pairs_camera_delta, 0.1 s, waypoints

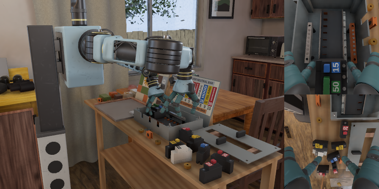R 166 66 1006, 1 96 26, 86 -15 49, 112, tips 19 -92 115, 19 92 115, -19 34 131, -19 -34 131. L 98 86 1332, 25 96 -14, -86 15 -49, 112, tips 19 92 115, 19 -92 115, -19 -51 131, -19 51 131. Base. Camera 497, -2 -96 -26

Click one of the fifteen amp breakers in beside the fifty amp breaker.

R: position x=+0 y=+0 z=+0 thumb thumb_x=+0 thumb_y=+0 thumb_z=-1 index index_x=+0 index_y=-1 index_z=+0 middle middle_x=+0 middle_y=+0 middle_z=+0 ring ring_x=+0 ring_y=+0 ring_z=+0 | L: position x=-1 y=-23 z=-7 rotation rx=-0.1 ry=+0.0 rz=+0.4 thumb thumb_x=+0 thumb_y=-1 thumb_z=+0 index index_x=+0 index_y=+0 index_z=+0 middle middle_x=+0 middle_y=+0 middle_z=+0 ring ring_x=+0 ring_y=+0 ring_z=+0 | base forward=+0 left=+0 turn_left=+0.0
